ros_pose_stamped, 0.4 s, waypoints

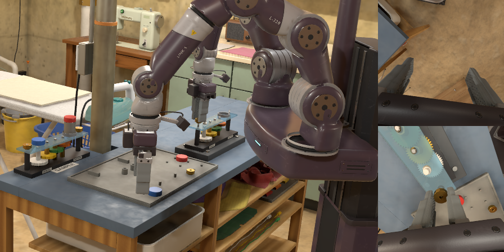R 210 -488 136, 0 0 -100, -51 86 0, 24. L 445 193 180, 0 0 -100, 0 100 0, 94. Base. Camera 551 1513 712, -15 -95 -29, -99 13 8
right_pose: {position: {x: 0.2099, y: -0.4878, z: 0.1357}, orientation: {x: 0.266, y: -0.964, z: 0.000, w: 0.000}}
right_gripper: {position: 0.0238}
left_pose: {position: {x: 0.4446, y: 0.1930, z: 0.1798}, orientation: {x: 0.000, y: -1.000, z: 0.000, w: 0.001}}
left_gripper: {position: 0.0940}
base: {forward: 0.0000, left: 0.0000, turn_left: 0.000}

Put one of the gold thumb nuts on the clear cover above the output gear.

right_pose: {position: {x: 0.2101, y: -0.4875, z: 0.1254}, orientation: {x: 0.266, y: -0.964, z: -0.001, w: 0.001}}
right_gripper: {position: 0.0000}
left_pose: {position: {x: 0.4446, y: 0.1930, z: 0.1798}, orientation: {x: 0.000, y: -1.000, z: 0.000, w: 0.000}}
base: {forward: -0.0001, left: 0.0002, turn_left: 0.000}
